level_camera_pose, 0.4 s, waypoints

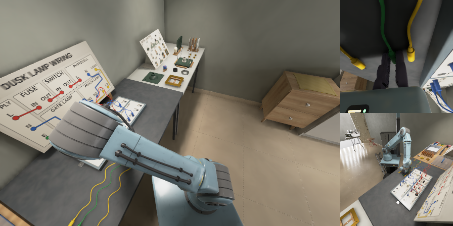R -235 663 338, 9 97 22, -93 0 38, 12. Base. Camera 677, 0 76 65, 100 0 0
R441666335509597522407500538012 B500500500

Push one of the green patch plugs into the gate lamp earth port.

R442664334508598518409501541000
